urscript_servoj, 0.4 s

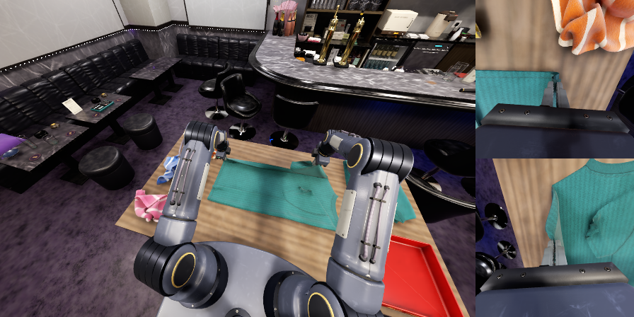R joints -7 58 -23 64 0 45 85, 662 -250 157, 22 0 -97, -97 0 -22, 2. L joints -5 68 -28 64 12 36 76, 656 259 60, 22 0 -97, 97 0 22, 5. Torso joints 589. Base. Camera 50 19 818, 62 16 -76, 25 -97 0
servoj([-0.1253, 1.0112, -0.3934, 1.1176, 0.0018, 0.7913, 1.4850]) # right
rq_move(250) # right
servoj([-0.0900, 1.1955, -0.4846, 1.1116, 0.2053, 0.6241, 1.3348]) # left
rq_move(243) # left
set_torso([0.589])
set_base([0.000, 0.000, 0.0000])

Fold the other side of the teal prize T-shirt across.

servoj([-0.1215, 1.0245, -0.3916, 1.0896, 0.0034, 0.8037, 1.4847]) # right
rq_move(255) # right
servoj([-0.0857, 1.2068, -0.4853, 1.0836, 0.2053, 0.6389, 1.3378]) # left
rq_move(240) # left
set_base([-0.005, 0.000, 0.0000])
